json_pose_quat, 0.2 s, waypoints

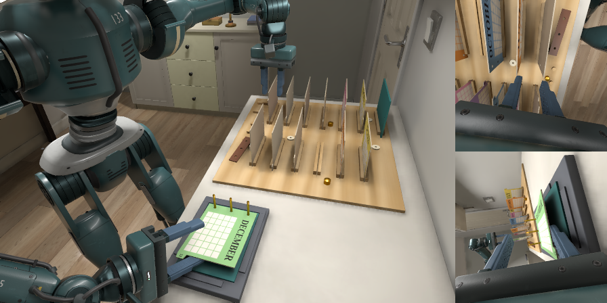R 467 -105 69, 20 96 -22, 9 -24 -97, 65. L 336 358 167, 1 -1 -100, -97 -23 -1, 32. Base. Camera 768 -346 521, -54 62 -56, 78 63 -6
{"right": {"position": [0.467, -0.105, 0.069], "rotation": [0.617, -0.779, 0.027, -0.108], "gripper": 0.065}, "left": {"position": [0.336, 0.358, 0.167], "rotation": [0.001, 0.783, -0.622, 0.009], "gripper": 0.032}, "base": [0.000, 0.000, 0.000]}

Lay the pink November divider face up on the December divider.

{"right": {"position": [0.468, -0.105, 0.069], "rotation": [0.617, -0.779, 0.027, -0.107]}, "left": {"position": [0.318, 0.423, 0.165], "rotation": [0.001, 0.801, -0.599, 0.003]}}
